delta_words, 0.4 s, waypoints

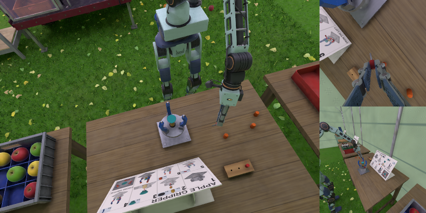R 186 733 332, -11 93 -36, 20 37 91, 13. Base. Camera 1725, -10 86 50, 99 12 0

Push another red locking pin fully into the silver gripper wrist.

R left 59 up 1 away 52 tipaway 10 ccw 9 tipleft 22 close 13
